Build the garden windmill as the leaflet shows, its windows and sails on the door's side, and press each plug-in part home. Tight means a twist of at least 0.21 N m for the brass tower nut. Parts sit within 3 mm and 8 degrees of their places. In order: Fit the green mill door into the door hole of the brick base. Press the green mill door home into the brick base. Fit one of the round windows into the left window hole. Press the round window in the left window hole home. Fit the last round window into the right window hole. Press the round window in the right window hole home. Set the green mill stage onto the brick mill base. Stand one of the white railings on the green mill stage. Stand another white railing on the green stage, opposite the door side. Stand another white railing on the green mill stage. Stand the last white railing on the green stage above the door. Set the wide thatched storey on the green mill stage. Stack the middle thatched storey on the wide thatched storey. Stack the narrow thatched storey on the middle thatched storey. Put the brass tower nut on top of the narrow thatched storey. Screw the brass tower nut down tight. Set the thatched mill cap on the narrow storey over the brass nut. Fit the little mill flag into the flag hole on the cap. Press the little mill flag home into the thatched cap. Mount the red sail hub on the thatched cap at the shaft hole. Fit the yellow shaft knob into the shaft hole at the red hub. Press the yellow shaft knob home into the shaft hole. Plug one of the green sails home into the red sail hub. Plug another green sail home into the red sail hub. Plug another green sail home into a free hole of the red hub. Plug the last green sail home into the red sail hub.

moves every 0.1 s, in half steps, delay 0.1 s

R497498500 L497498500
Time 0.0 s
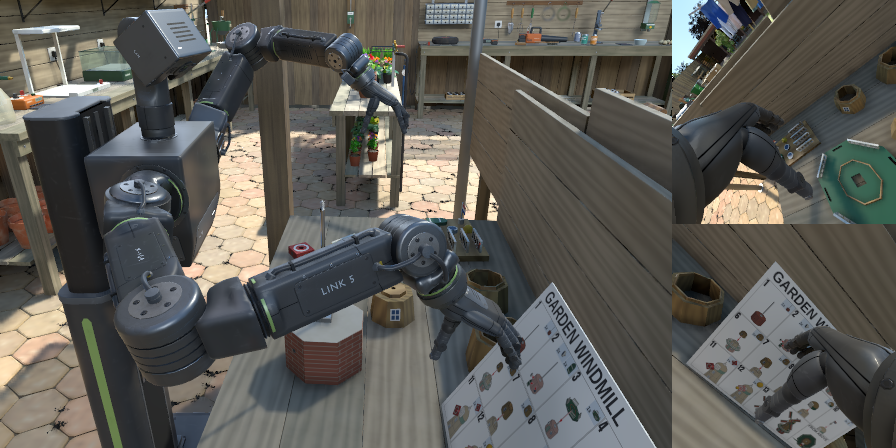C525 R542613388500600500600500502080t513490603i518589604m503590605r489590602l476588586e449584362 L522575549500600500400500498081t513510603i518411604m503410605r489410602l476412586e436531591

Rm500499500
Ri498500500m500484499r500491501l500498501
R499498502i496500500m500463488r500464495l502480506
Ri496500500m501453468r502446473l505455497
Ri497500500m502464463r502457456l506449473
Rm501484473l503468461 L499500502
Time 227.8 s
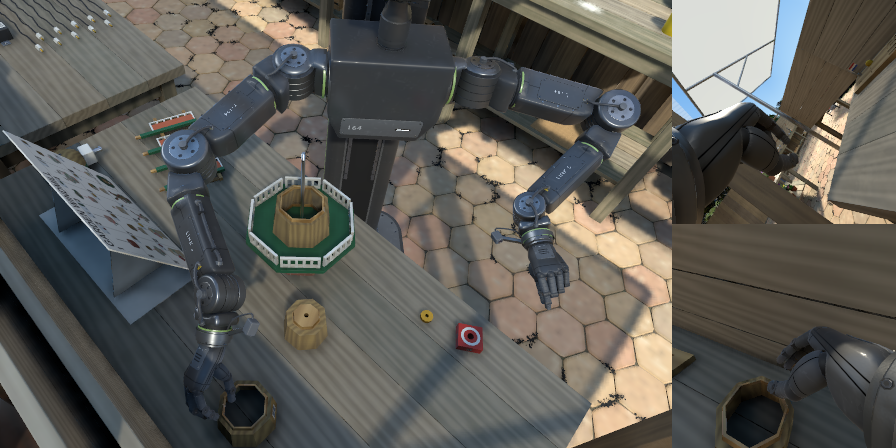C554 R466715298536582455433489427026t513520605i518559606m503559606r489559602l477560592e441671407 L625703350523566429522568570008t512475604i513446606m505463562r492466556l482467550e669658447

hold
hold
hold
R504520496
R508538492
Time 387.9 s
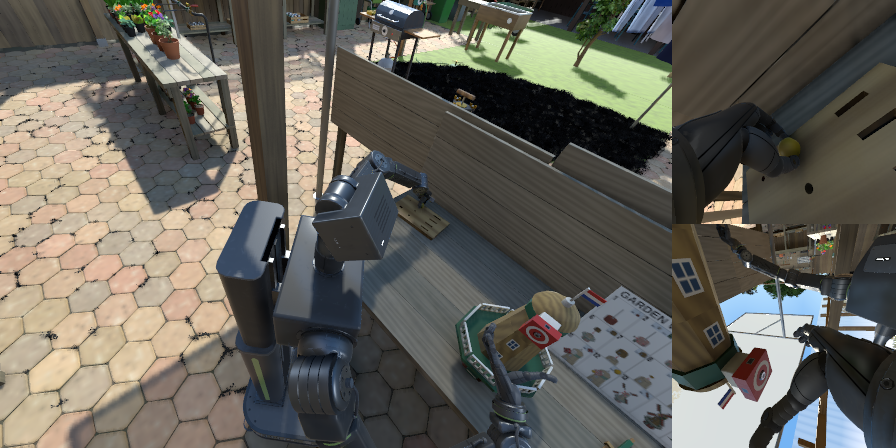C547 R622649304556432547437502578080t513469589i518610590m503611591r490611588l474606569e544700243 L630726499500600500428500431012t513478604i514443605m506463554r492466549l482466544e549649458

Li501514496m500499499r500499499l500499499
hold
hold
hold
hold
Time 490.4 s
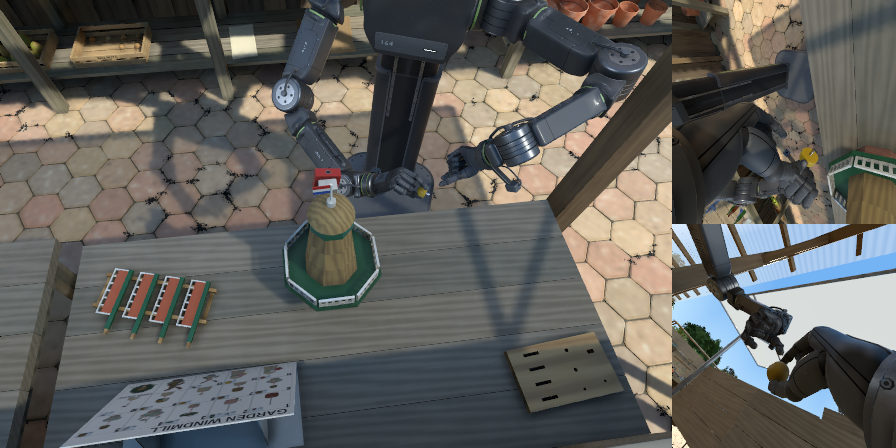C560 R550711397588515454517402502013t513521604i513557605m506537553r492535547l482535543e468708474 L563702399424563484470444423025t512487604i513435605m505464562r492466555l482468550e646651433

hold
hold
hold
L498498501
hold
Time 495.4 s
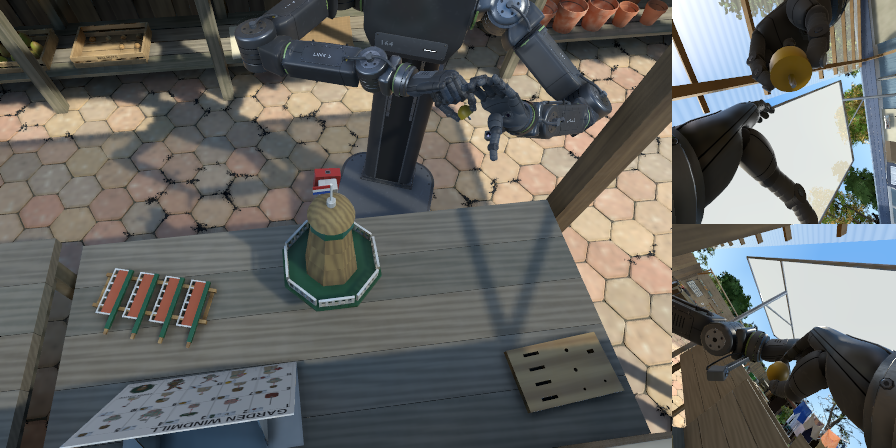C560 R560646400562549439555417490013t512522604i513557605m506537553r492536547l482535543e454657461 L560635377443492418547578459081t512531589i518390590m503389590r490389588l474394569e650687444

R521486514482538494500 L597534465561482529500e473582537
R521502514480540488500 L597542472562484528500e477574538
R520522512478540482500 L599552484562486528500e488560543
R521536514476542476500t503513496 L598560492563490525500e503542546
R520554512478540472500 L598566505564492523500e520528555
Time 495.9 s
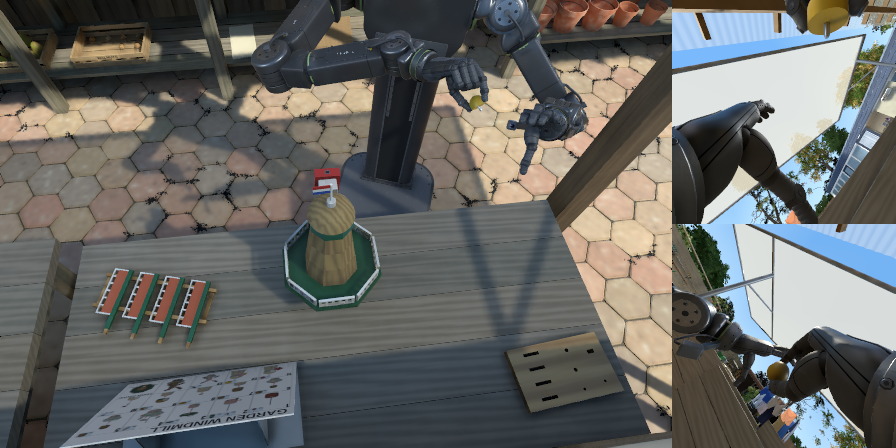C560 R565644402544538418548413486013t512522604i513557605m506537553r492536547l482535543e464671456 L581643369452519415532595503081t512531589i518390590m503389590r490389588l474394569e647702452

R520568512477540467500 L599570516566494522500e535514561
R520590512474538464500 L597572533566496519500e548500571
R520608512473538463500 L594574546565500518500e556494581
R518610514474534464500t500513497 L588574561564502516500
R518596514478528469500 L583572570562506515500
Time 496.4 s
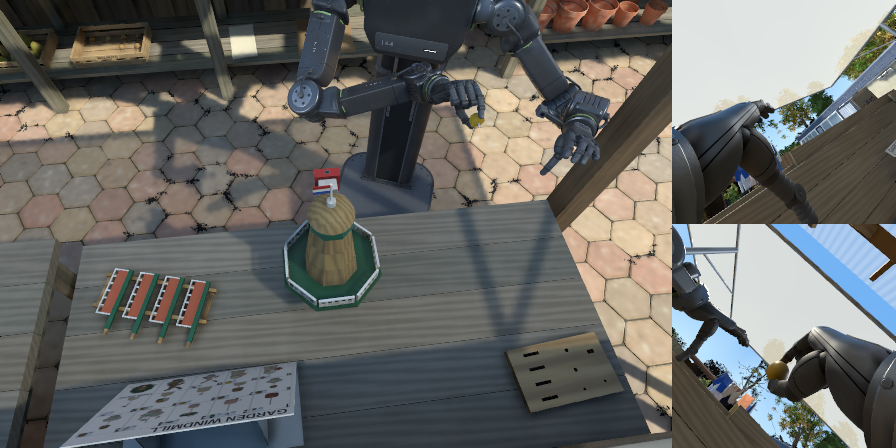C560 R568658403524515404522403491013t514522604i513557605m506537553r492536547l482535543e483702462 L601659373449548429516587547081t512531589i518390590m503389590r490389588l474394569e655705466

R513562510484518480500 L570562570554506514500
R506530508 L556550558543506510500
L534532540528504506500
hold
hold
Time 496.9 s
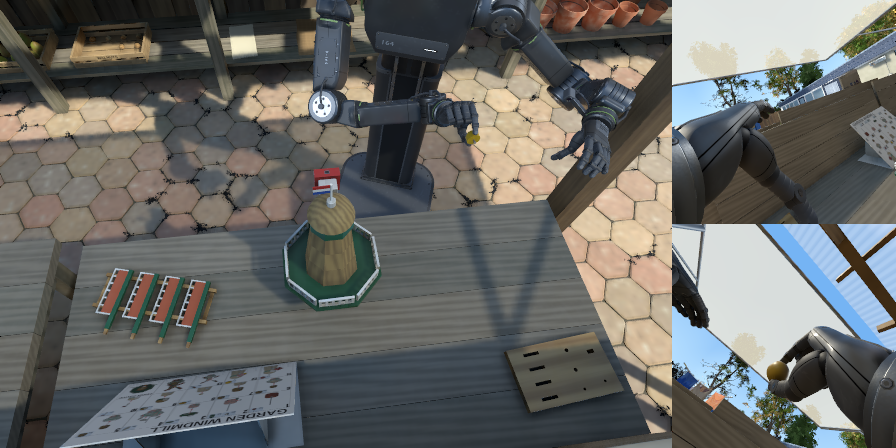C560 R570670404513502401508400499013t513521604i513557605m506537553r492536547l482535543e493714470 L615672385441564451511566574081t512531589i518390590m503389590r490389588l474394569e661704480

hold
L500498503502500499500
hold
hold
hold
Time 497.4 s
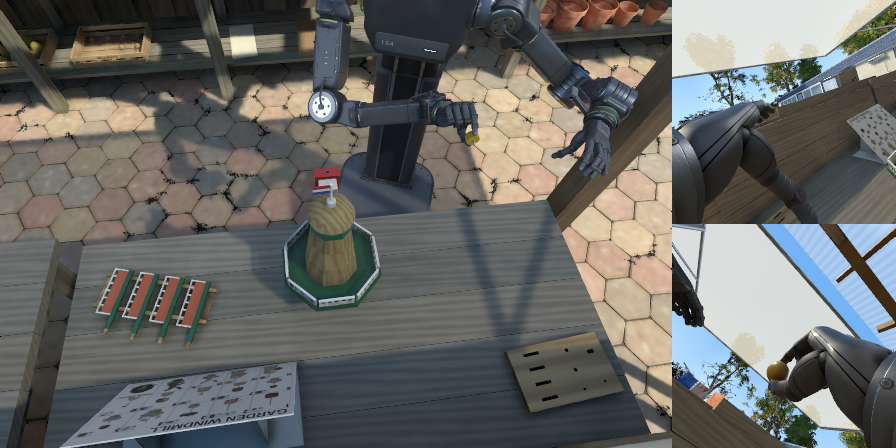C560 R570670404513502401508400499013t513521604i513557605m506537553r492536547l482535543e493714470 L616673386441566453512564576081t512531589i518390590m503389590r490389588l474394569e662704481

hold
hold
hold
hold
B501498500
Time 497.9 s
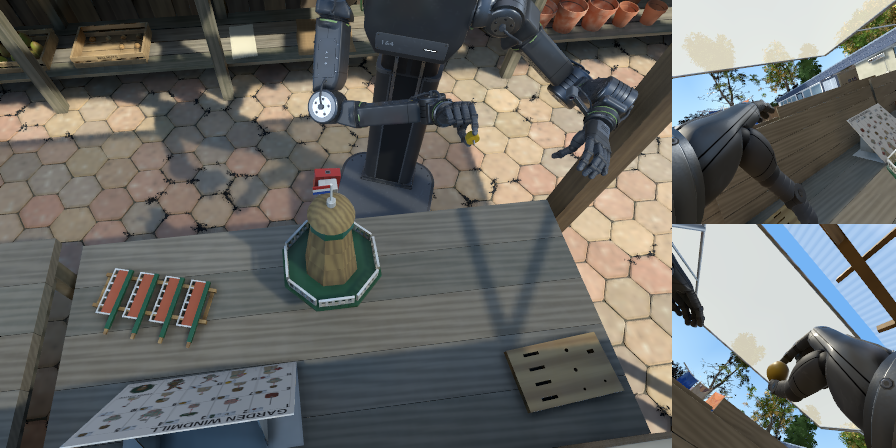C560 R570670404513502401508400499013t513521604i513557605m506537553r492536547l482535543e493714470 L616673386441566453512564576081t512531589i518390590m503389590r490389588l474394569e662704481

B503491500
R495498504 B506480500
B509468499
B513458499
B516450498
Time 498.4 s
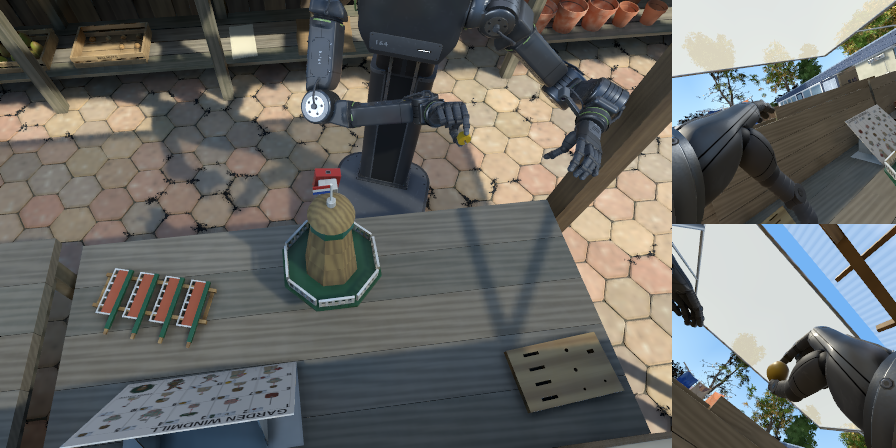C560 R563670404513502401508400499013t513521604i513557605m506537553r492536547l482535543e484714470 L609673386441566453512564576081t512531589i518390590m503389590r490389588l474394569e654704480

B518444498
B519439498
B520436499
B520436499
B519438499
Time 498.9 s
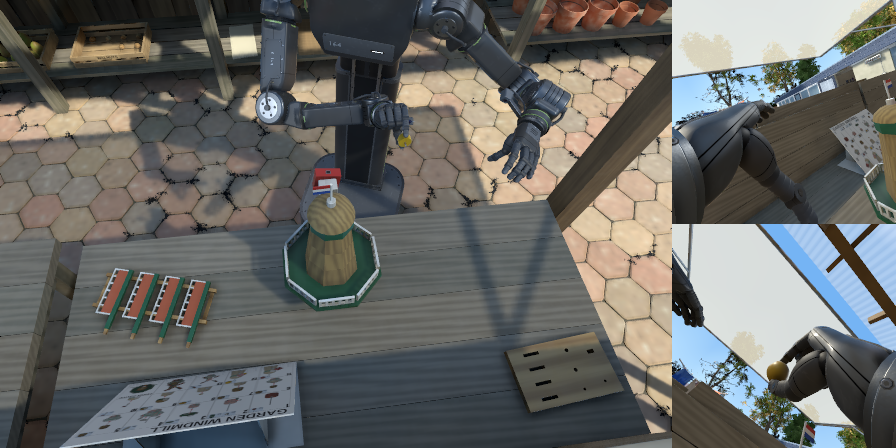C560 R530670402512502401508400499013t513521604i513557605m506537553r492536547l482535543e453714469 L576673384441566454512564576081t512531589i518390590m503389590r490389588l474394569e622704478

B518441498
B516447498
B514455499
B511464499
B508474499
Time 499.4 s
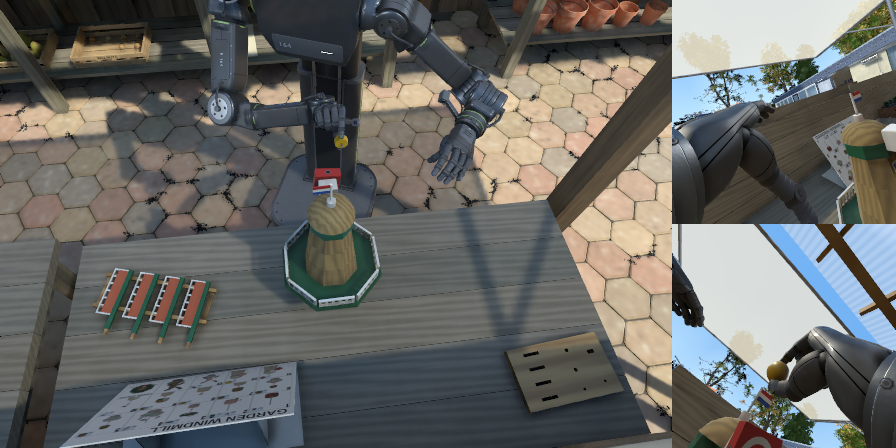C560 R498670401512502401507400499013t513521604i513557605m506537553r492536547l482535543e422714468 L543672382441566454513564576081t512531589i518390590m503389590r490389588l474394569e591704477

B505486500
hold
hold
hold
hold
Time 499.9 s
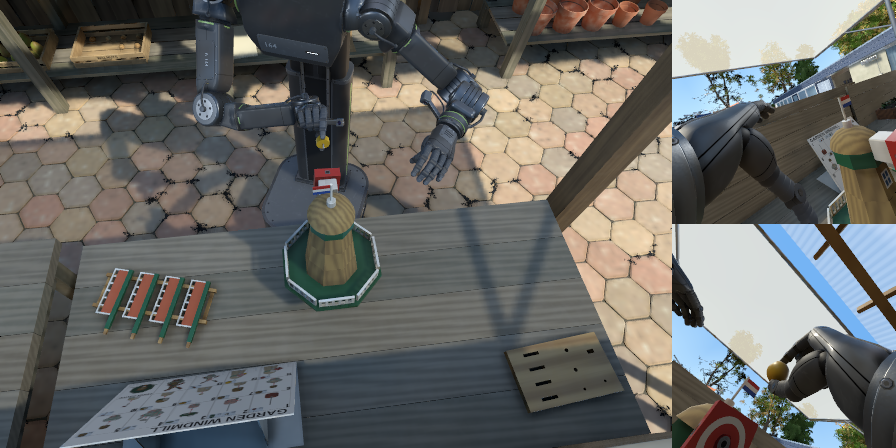C560 R491670401512502401508400499013t513521604i513557605m506537553r492536547l482535543e414714467 L536673382441566454513564576081t512531589i518390590m503389590r490389588l474394569e584704476

hold
hold
hold
hold
hold
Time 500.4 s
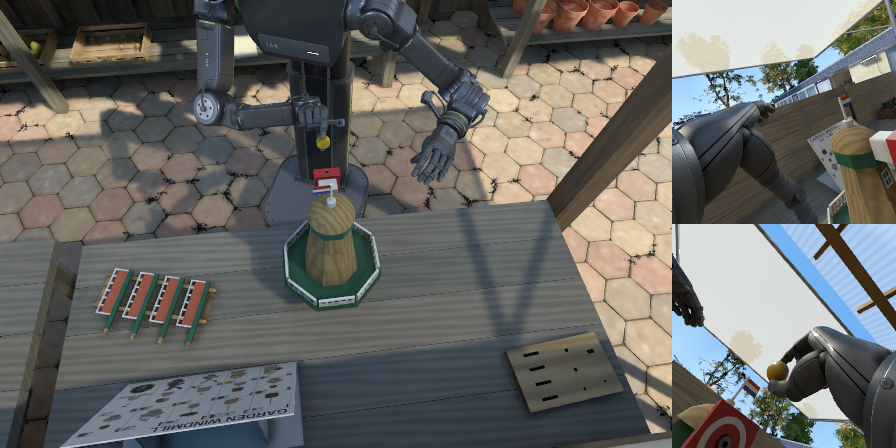C560 R491670401512502401508400499013t513521604i513557605m506537553r492536547l482535543e414714468 L536673382441566454513564576081t512531589i518390590m503389590r490389588l474394569e584704476

hold
hold
R498520504 L491512495509504511500t500496504i500505504m500505504r500505504l501504505
R498544504 L483526488517506522500t500496505r500506504l502504505
R497574505 L474542477528510536500i500505504m500505504r500506504l502504505
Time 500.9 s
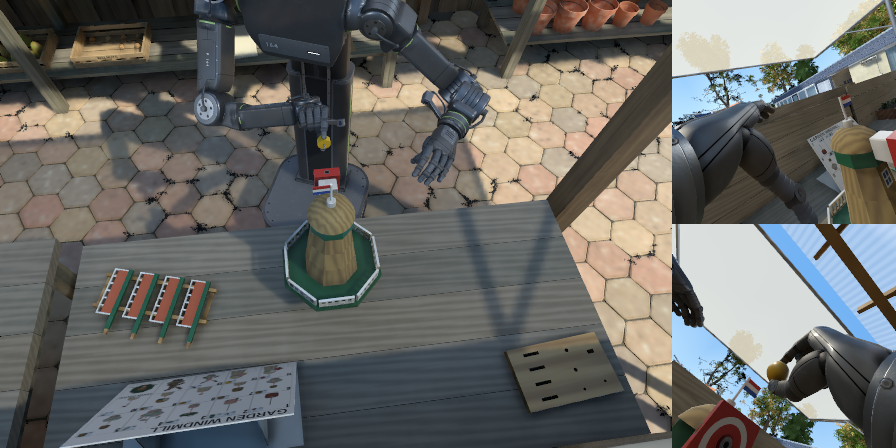C560 R491671401512502401508400499013t513522604i513557605m506537553r492536547l482535543e414714468 L536673382440566455512564576081t512530589i518391591m503390591r490390589l474395570e584704476

R495590504 L468552472536512543500t500498502i500503503m500504503r500503503
R494588505 L464558470540514548500t500498501
R495574504 L461560470541516549500t500498501
R497546502 L461562470541516549500t500499500i500502501
R497522502 L461562470541514549500t500496502i500504502m500502501
